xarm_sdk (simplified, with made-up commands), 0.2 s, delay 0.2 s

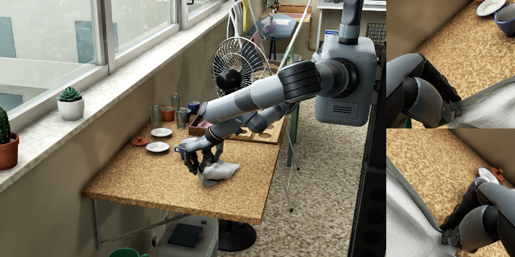R 474 122 18, 0 3 -100, 100 6 0, 0, tips 16 38 124, 24 52 125, 6 52 125, -13 48 121. L 481 284 67, 0 -3 -100, -100 4 0, 0, tips 17 -37 123, 24 -51 125, 6 -52 125, -13 -47 121. Base. Camera 91 1618 794, 27 -88 -39, -96 -29 0
right.set_servo_cartesian([473.8, 122.4, 17.7, -179.9, -1.6, 93.2])
right.set_gripper_position(0)
right.move_thumb(16.0, 38.5, 124.5)
right.move_index(23.9, 52.0, 125.4)
right.move_middle(5.6, 51.8, 124.7)
right.move_ring(-12.6, 47.6, 121.0)
left.set_servo_cartesian([481.1, 283.9, 67.3, -179.9, -1.9, -92.3])
left.set_gripper_position(0)
left.move_thumb(16.8, -36.5, 123.3)
left.move_index(23.8, -51.2, 125.2)
left.move_middle(5.6, -51.8, 124.6)
left.move_ring(-12.6, -47.4, 121.1)
base.move(0.0, 0.0, 0.0)

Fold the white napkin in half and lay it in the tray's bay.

right.set_servo_cartesian([471.0, 122.2, 16.6, -179.9, -1.5, 93.3])
right.move_thumb(17.9, 51.8, 120.4)
right.move_index(22.9, 44.0, 122.4)
right.move_middle(5.6, 49.3, 123.3)
right.move_ring(-12.7, 48.3, 120.9)
left.move_thumb(20.8, -68.6, 107.6)
left.move_index(21.8, -30.6, 115.0)
left.move_middle(5.6, -41.1, 118.7)
left.move_ring(-12.2, -47.4, 121.1)
